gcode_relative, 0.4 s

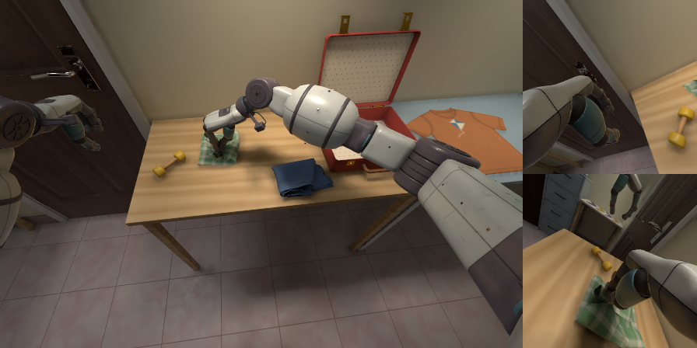R 739 88 53, 2 20 -98, 13 97 20, 0, tips 17 52 153, 30 59 154, 4 58 153. L 686 404 185, 20 4 -98, -96 -18 -21, 41, tips 22 -27 153, 29 -88 155, 6 -88 155. Base. Head -6 54. Camera 210 -8 599, 59 -6 -81, -10 -99 0

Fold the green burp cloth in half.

T1 G91 G1 X2.7 Y-7.0 Z-12.1 A4.5 B-0.4 C-1.7 S0.2
T2 G91 G1 X0.0 Y0.0 Z0.0 A0.0 B0.0 C0.0 S41.0
